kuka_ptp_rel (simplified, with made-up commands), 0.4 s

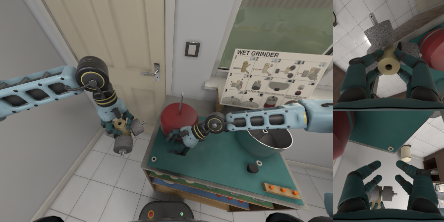R joints 107 48 -129 124 -60 24 36, 364 -26 967, -4 69 -72, -99 -14 -7, 31, tips 19 -23 131, 19 24 131, -19 23 131, -19 -23 131. L joints 103 55 -89 123 -78 95 23, 388 174 1084, 0 -1 -100, 70 -72 0, 18, tips 19 18 130, 19 -17 130, -19 -16 130, -19 16 130. Torso joints 742. Base. Camera 136 0 1442, 68 -1 -73, -1 -100 0

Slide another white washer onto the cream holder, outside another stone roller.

R: PTP_REL {A1 2.92, A2 -22.65, A3 2.57, A4 -5.94, A5 -12.13, A6 6.75, A7 21.46}
R: GRIP(31.1)
L: PTP_REL {A1 -0.36, A2 10.40, A3 1.08, A4 0.64, A5 -1.17, A6 2.63, A7 -34.83}
L: GRIP(3.1)
